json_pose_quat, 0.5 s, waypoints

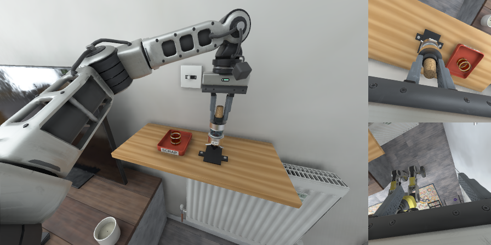R 341 -390 1299, 0 0 -100, 0 -100 0, 110. L 468 110 1115, 0 0 -100, -32 95 0, 28. Base. Head 28 28. Camera 121 43 1270, 78 42 -47, 47 -88 0
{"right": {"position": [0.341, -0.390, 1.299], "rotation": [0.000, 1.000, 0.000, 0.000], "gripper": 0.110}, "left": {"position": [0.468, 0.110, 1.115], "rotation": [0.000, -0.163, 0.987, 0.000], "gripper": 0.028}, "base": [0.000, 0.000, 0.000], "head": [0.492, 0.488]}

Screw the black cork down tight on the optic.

{"left": {"position": [0.467, 0.110, 1.114], "rotation": [-0.001, -0.314, 0.949, 0.001], "gripper": 0.039}, "head": [0.489, 0.488]}
